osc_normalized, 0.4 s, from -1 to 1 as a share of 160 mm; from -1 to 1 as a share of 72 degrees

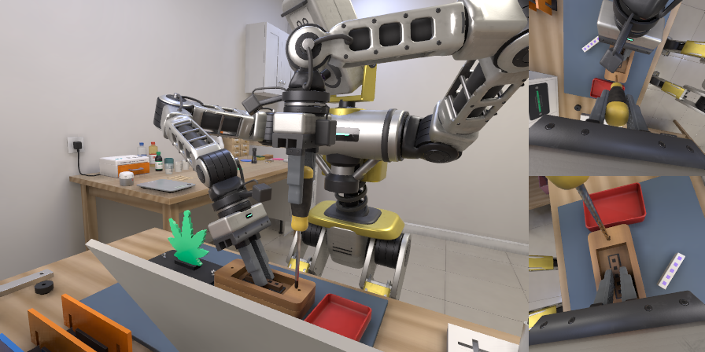R 425 7 45, -2 50 -87, 100 5 0, 13. L 421 69 204, 0 0 -100, -100 -5 0, 29. Base. Camera 839 275 314, -82 -54 -18, -55 83 3

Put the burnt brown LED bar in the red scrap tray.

[-0.001, -0.003, 0.032, 0.000, 0.000, 0.000, 1.00, 0.000, 0.000, 0.000, 0.000, 0.000, 0.000, 0.65, 0.000, 0.000, 0.000]
